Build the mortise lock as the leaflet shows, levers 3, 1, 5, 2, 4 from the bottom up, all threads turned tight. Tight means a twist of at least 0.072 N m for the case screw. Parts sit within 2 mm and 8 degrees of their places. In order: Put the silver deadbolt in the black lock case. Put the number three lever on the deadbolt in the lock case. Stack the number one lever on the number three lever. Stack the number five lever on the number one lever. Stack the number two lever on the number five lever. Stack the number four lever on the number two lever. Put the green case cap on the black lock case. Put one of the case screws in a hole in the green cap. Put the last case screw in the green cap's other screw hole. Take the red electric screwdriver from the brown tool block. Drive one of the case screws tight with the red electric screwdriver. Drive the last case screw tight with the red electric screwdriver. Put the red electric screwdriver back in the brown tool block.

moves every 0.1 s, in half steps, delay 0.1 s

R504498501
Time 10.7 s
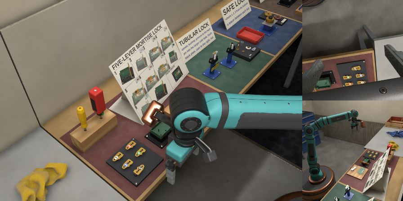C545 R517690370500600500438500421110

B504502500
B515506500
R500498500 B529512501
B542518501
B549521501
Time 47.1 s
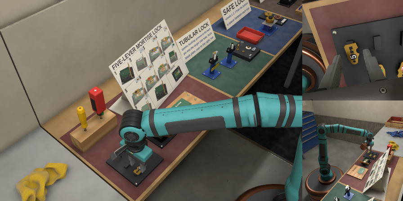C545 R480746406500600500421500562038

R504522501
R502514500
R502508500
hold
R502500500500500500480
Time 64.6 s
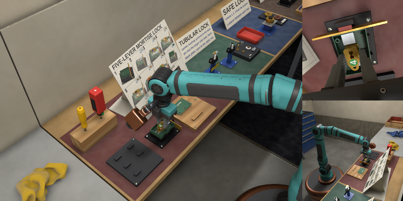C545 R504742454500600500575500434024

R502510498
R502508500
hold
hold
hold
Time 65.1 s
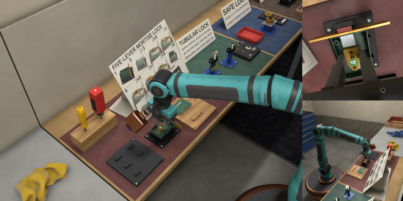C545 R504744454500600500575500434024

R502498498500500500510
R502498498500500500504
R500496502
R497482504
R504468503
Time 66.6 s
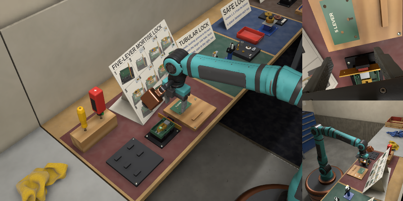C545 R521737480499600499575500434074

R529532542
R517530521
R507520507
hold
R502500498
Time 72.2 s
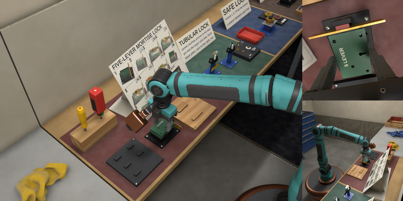C545 R504742453500600500576500435057

hold
R502502498
hold
hold
R502498498500500500510
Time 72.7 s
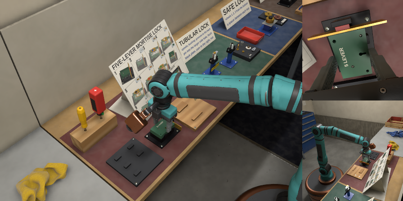C545 R504743453500600500576500435057

R502498498500500500506
R502496500
R504484501
R506470503500502500500
R512460512500504500500
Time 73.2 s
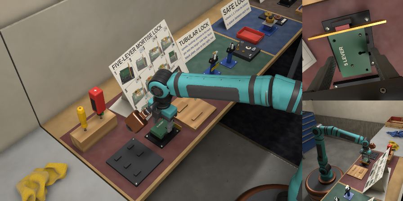C545 R504741453500600500575500434063

R522462524500508500500
R537474543500510500500
R553486558500512500460
R567496572500516500460
R575500584500518500471
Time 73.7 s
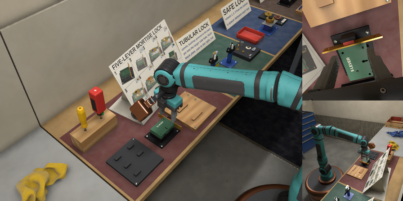C545 R513736463500600500570500428029

R580500589500518500500
R580500591502518500500
R582500591502518500500
R580502591502518500500
R578504589500518498500
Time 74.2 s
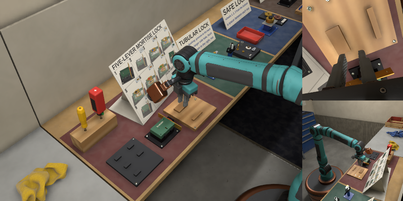C545 R530737484499600499559500419022

R573508584500518498500
R561518569502514498500
R548526553502512498500
R531532532502508498500
R517532517502506500500
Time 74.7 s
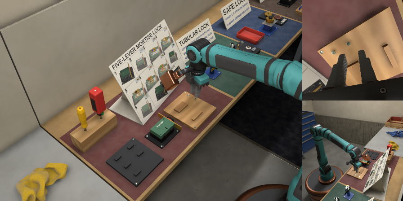C545 R542741498500600499550500413022

R507520505
R502508500
hold
hold
hold
hold
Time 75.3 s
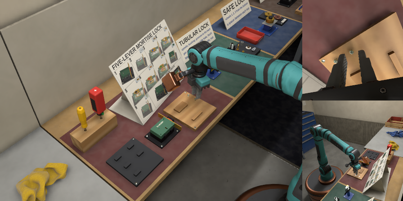C545 R543744499499600500549500413022

hold
R500498498
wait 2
R500508498
R498520500498500500500
R498526500
R500524500
R502514498
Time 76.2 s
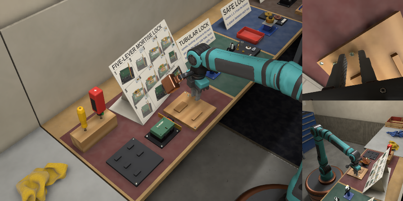C545 R543749500500600499549499413022

R502508498
hold
hold
hold
R500496498502500500485
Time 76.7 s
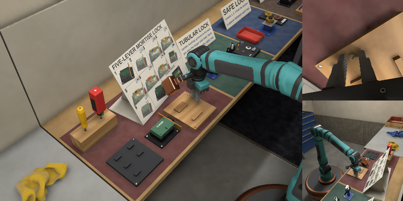C545 R543750500500600499549499413022

hold
hold
hold
R500490498
R500474498
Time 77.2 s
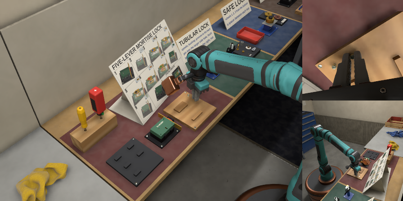C545 R543750500500600500549500413007

R500454498
R499438496
R490436488
R476446474
R457464456
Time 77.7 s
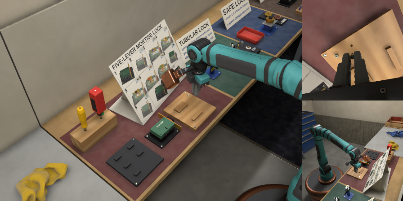C545 R541738498500600500549500413007

R436480436
R420492421
R412498412
R410500409498500500500
R408500409
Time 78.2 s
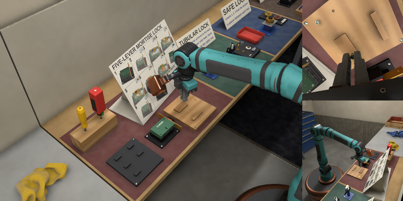C545 R526736483500600500549500413007

R412502412
R417504417
R432508433
R453512453
R476512474
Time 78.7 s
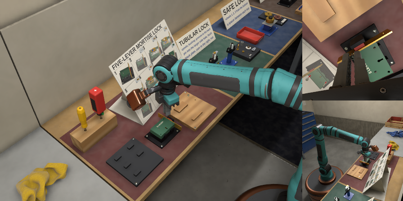C545 R507738465501600500549500413007

hold
R499502496
hold
hold
R502500500
R502502500
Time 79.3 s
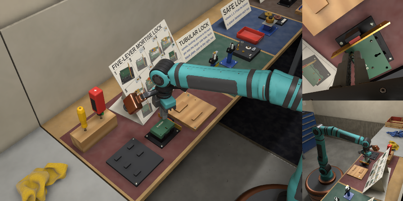C545 R506739463500600499549499413007

R500504500
R500506500
R502506500
R502506500
R502506500
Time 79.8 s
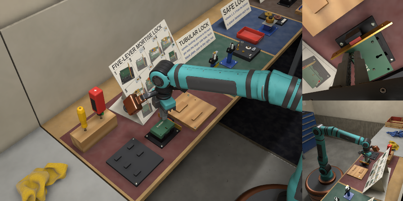C545 R506741463500600499549499413007

R502506500
R502504498
hold
hold
R502500498500500500512
hold
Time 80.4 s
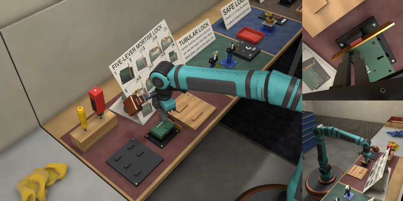C545 R506742463500600500549500413007

hold
hold
R502490500
R504476503
R510468510
